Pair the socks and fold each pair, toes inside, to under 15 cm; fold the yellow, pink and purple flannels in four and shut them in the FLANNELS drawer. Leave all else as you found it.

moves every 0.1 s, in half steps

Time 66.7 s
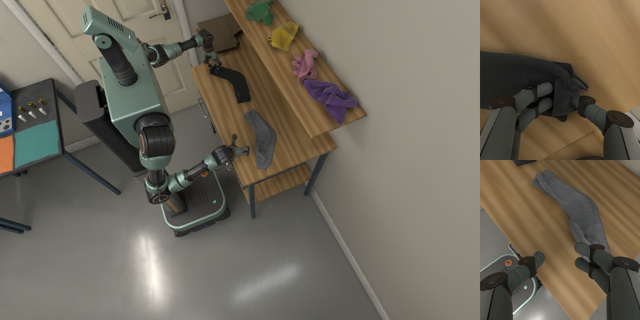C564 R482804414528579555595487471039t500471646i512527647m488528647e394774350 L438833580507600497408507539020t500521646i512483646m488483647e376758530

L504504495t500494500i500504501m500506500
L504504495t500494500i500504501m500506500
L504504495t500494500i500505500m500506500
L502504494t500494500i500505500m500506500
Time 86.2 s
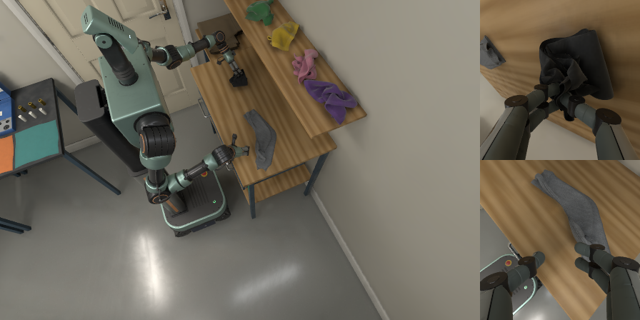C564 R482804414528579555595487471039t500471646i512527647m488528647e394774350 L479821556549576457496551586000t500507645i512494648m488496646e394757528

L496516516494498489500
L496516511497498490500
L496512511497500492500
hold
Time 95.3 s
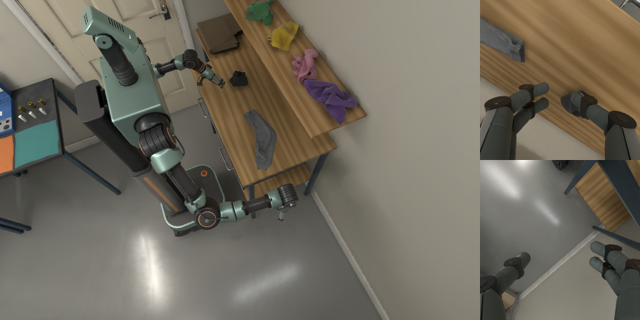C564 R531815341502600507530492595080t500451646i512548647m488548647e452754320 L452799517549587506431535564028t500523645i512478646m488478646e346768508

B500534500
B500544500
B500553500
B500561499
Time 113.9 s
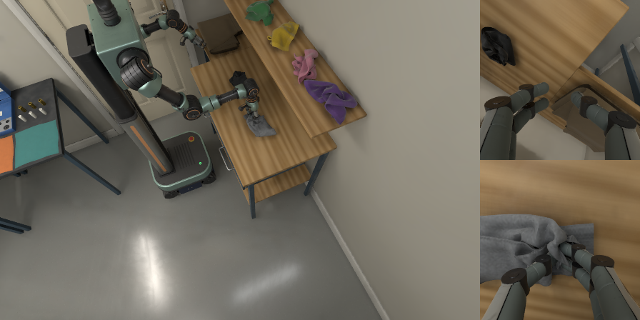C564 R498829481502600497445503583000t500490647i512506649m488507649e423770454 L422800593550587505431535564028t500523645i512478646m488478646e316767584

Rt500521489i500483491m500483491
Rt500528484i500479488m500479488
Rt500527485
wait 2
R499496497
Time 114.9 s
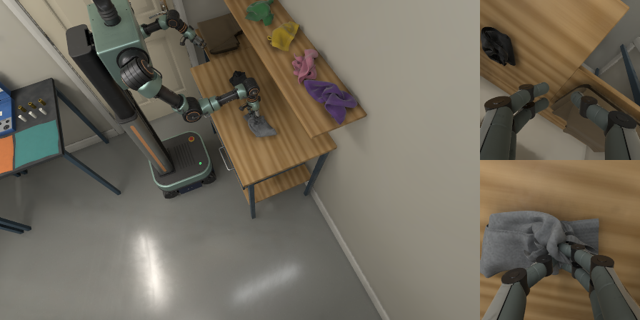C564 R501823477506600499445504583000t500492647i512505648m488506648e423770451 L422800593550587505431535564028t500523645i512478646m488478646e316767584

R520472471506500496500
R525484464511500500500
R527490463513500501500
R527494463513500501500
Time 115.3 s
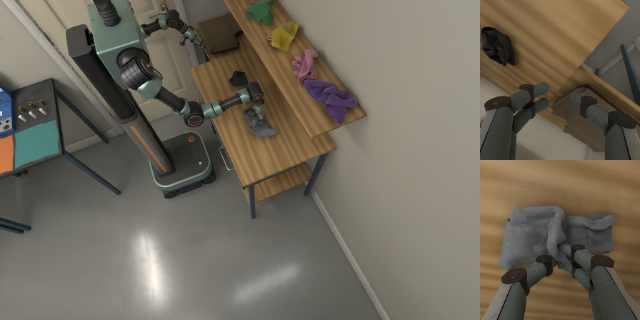C564 R506820471507600506445499584000t500493647i512505648m488506648e427769443 L422800593550587505431535564028t500523645i512478646m488478646e316767584

R522500472511500504500
R518508477510498508500
R514512482507498509500
R513512484508500507500
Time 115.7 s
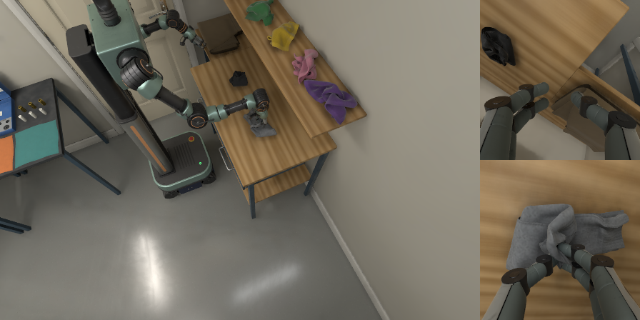C564 R510822466501599512445490583000t500493646i512505648m488506648e432765439 L422799593550587505431535564028t500523645i512478646m488478646e316767584

R506506490
hold
R498498499500500500500
hold
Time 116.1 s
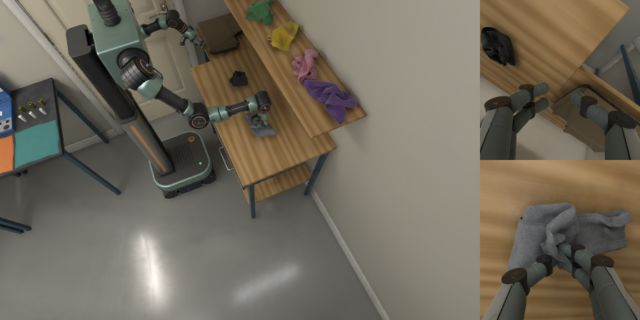C564 R511823465500599514445488583000t500493646i512505648m488506648e434764438 L422799593550587505431535564028t500523645i512478646m488478646e316767584

hold
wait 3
R497498501
hold
hold
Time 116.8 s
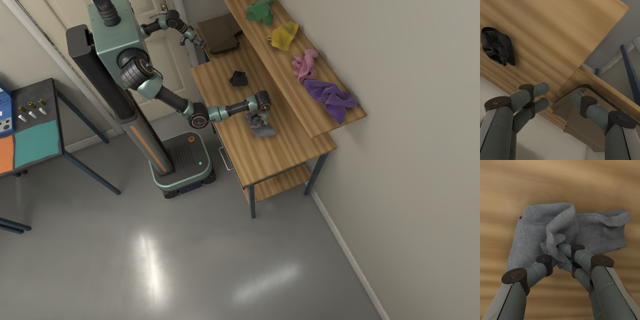C564 R511823466500599514445488583000t500493646i512505648m488506648e434764438 L422800593550587505431535564028t500523645i512478646m488478646e316767584

hold
R504500495
R509504488
R514506486
R513504490
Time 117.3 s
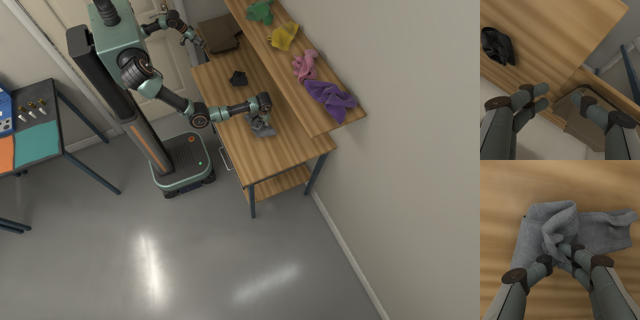C564 R513824464500599514445488583000t500493646i512505648m488506648e435763438 L422800593550587505431535564028t500523645i512478646m488478646e316767584

R507500494
hold
hold
hold
hold
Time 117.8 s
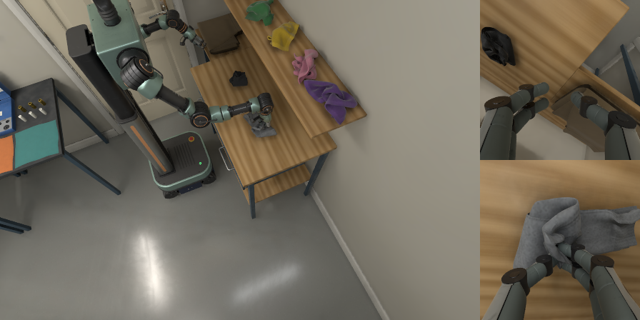C564 R514824463500599514445488583000t500493646i512505648m488506648e436762438 L422799593550587505431535564028t500523645i512478646m488478646e316767584

Rt500523487i500482490m500482490
Rt500507494i500496496m500496496
Rt500487499i500514499m500514499
Rt500481499i500516499m500520499
Rt500477501i500522500m500522500
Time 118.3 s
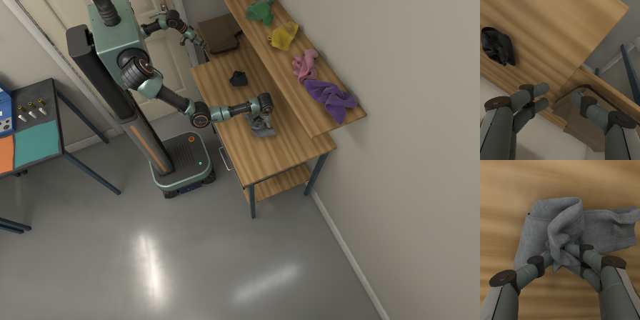C564 R514824463500599514445488583022t500479645i512517646m488519647e436762438 L422800593550587505431535564028t500523645i512478646m488478646e316767584

Rt500487500i500514500m500513500
Rt500495500m500505500
Ri500502500
Rt500501500
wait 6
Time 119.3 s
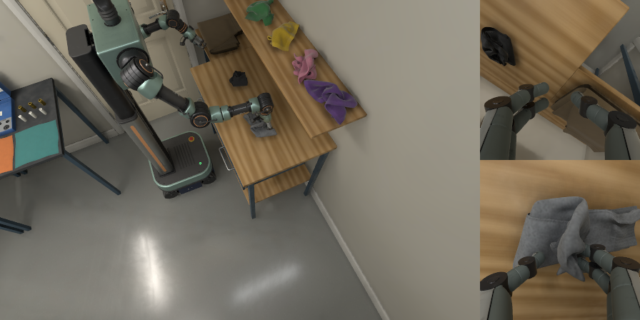C564 R514824463500599514445488583039t500471645i512527646m488528647e436762438 L422800593550587505431535564028t500523645i512478646m488478646e316767584

R496482499500500496500t500498500i500502500m500502500
R495466496498500493500
R495458496497500490500
R494460500497500490500
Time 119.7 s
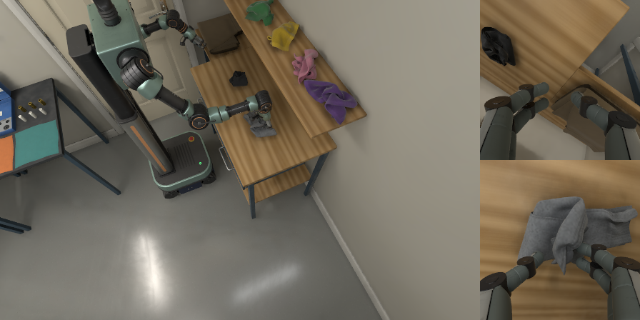C564 R514819463504599513445492583043t500470645i512529646m488529647e434764436 L422799593550587505431535564028t500523645i512478646m488478646e316767584

R480476518493500495500
R470492540490500498500
R462500554487500499500
R461500556487500499500
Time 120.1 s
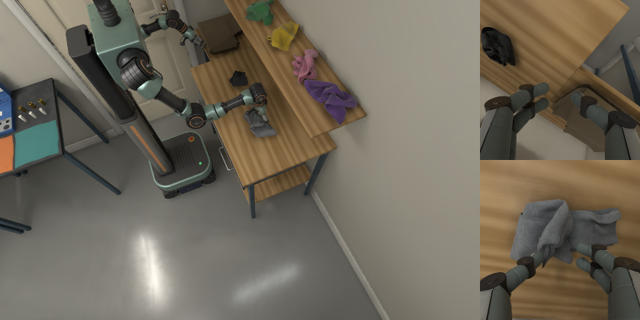C564 R508816469507600507445498583043t500470645i512529646m488530647e429767441 L422799593550587505431535564028t500523645i512478646m488478646e316767584

R459502557487498499500
R461504551489498500500
R467510545493498502500
R473520537496498505500
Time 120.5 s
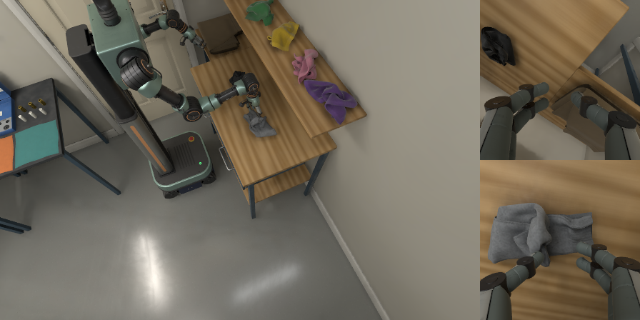C564 R501817480507600499444505582043t500470645i512529646m488530647e423770453 L422800593550587505431535564028t500523645i512478646m488478646e316767584

R474526533
R477526532499498504500
R475526536499498504500
R477522532499498504500
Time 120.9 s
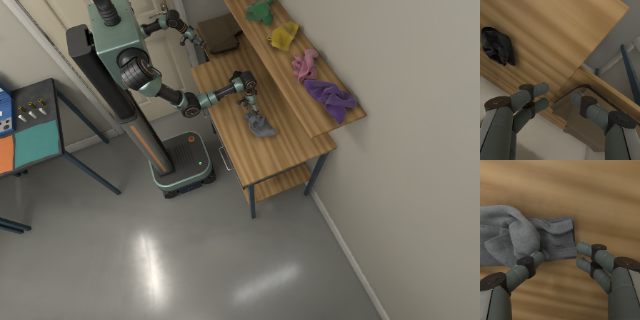C564 R496823488503600497442504582043t500470645i512529646m488530647e420770459 L422800593550587505431535564028t500523645i512478646m488478646e316767584

R484514519
hold
hold
hold
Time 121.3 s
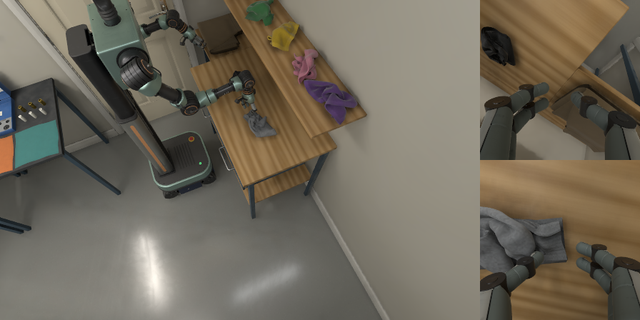C564 R494825491503600497442504581043t500470645i512529646m488530647e419770461 L422800593550587505431535564028t500523645i512478646m488478646e316767584

hold
R497504503t500503500i500497500m500497500
R493512508t500505499m500496499
R489516511t500503500m500497500
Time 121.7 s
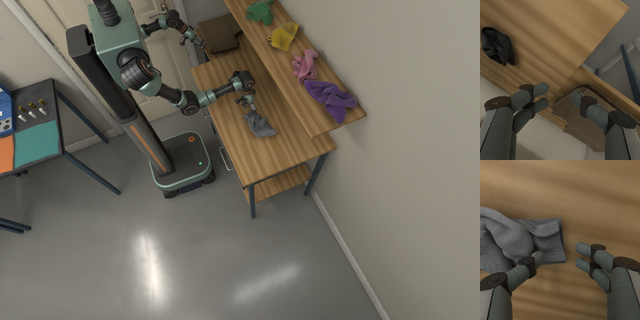C564 R493827491503600497442504581039t500472645i512527646m488528646e419770462 L422800593550587505431535564028t500523645i512478646m488478646e316767584

R492514510t500507499i500495499m500495499
R497512503t500499500i500500501m500501500
R501512496m500501500
R503512493t500497501i500501501m500501501
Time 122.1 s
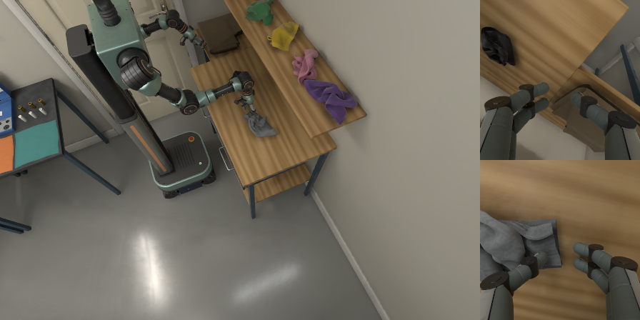C564 R493830492503600497442504581035t500474645i512526647m488526646e418770462 L422800593550587505431535564028t500523645i512478646m488478646e316767584

R503512493
R503508493
R503508493
R503508493
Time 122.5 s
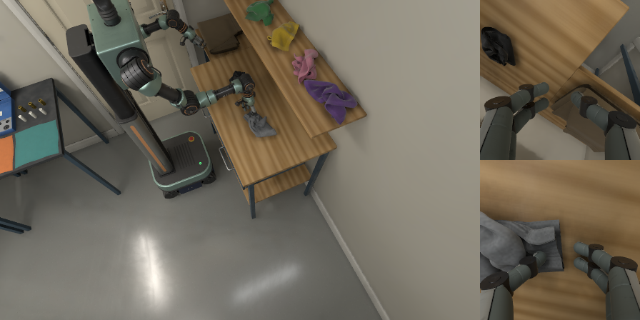C564 R494832491502600497442504581037t500473646i512526647m488526647e419770461 L422800593550587505431535564028t500523645i512478646m488478646e316767584

R503508493
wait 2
Ri500500499
hold
Rt500498500
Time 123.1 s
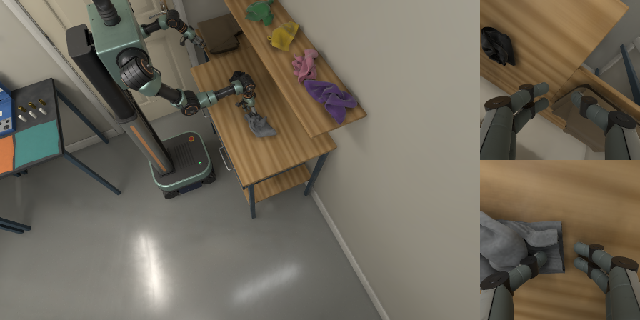C564 R494833491503600497442504581035t500474645i512526646m488526647e420770461 L422800593550587505431535564028t500523645i512478646m488478646e316767584

Rt500503500i500496500m500495500
R500502496t500504500
R500502494i500496500m500494499
R500502494501500503500t500504500i500496500m500494499
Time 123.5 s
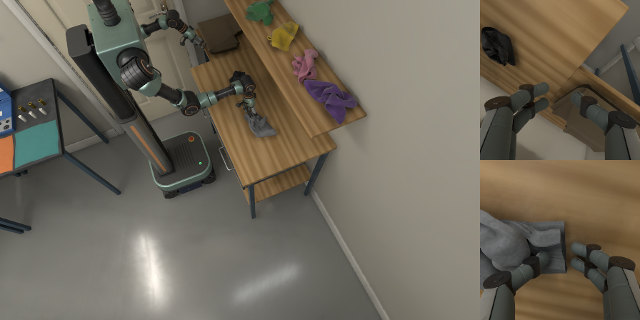C564 R495833490503600497442504581027t500478645i512522646m488521646e420770461 L422800593550587505431535564028t500523645i512478646m488478646e316767584

R500502494t500504500i500496500m500495500
R500502494i500496500m500496500
R500502494t500503500i500496500m500496500
R500502494t500503501i500496500m500495500
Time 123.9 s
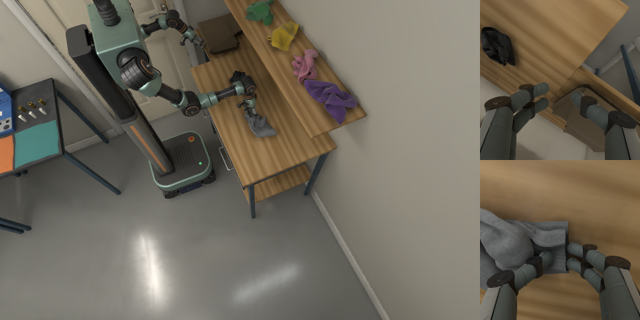C564 R496833489502600497442504581018t500482645i512517646m488516646e421770460 L422800593550587505431535564028t500523645i512478646m488478646e316767584

R500502494t500503501i500496500
R500502494t500503501i500496500m500495500
R500504494t500504500i500496500m500495500
R500504494t500504500i500496500m500495500
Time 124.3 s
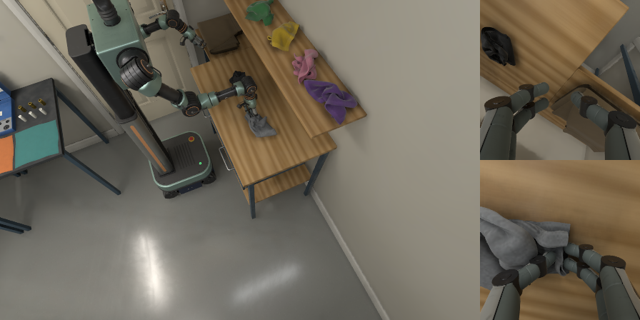C564 R496833488502600497442504581008t500487645i512513646m488511647e421769459 L422800593550587505431535564028t500523645i512478646m488478646e316767584

R500504494t500504500i500495500m500495500
R500504494t500504501i500495500m500494500
R500504494t500503501i500495500m500494500
Rt500504501i500495500m500494500
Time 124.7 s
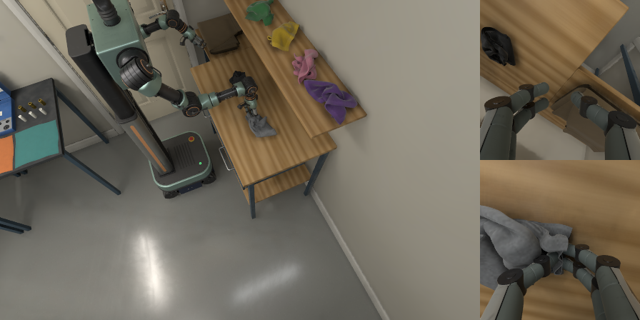C564 R497833487502600497442504581000t500491646i512509647m488507648e422769459 L422800593550587505431535564028t500523645i512478646m488478646e316767584

Rt500505500i500494500m500493499
Rt500500499i500494499
Rt500500499i500492499m500496498
Rt500506497i500494497m500492496
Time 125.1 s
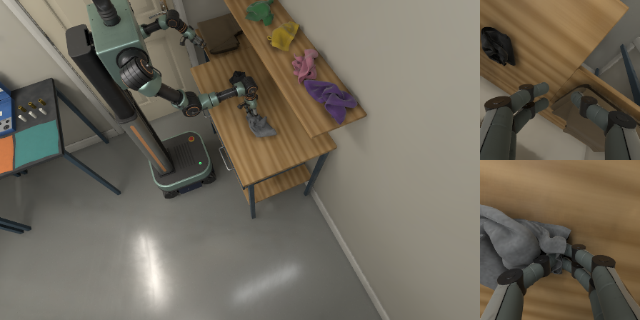C564 R497833487502600497442503581000t500490646i512506648m488506648e422769459 L422800593550587505431535564028t500523645i512478646m488478646e316768584

Rt500515494i500489494m500486493
R497502497t500523489i500484491m500480490
R500492494502500501500t500524487i500482490m500479489
R502478490504500500500
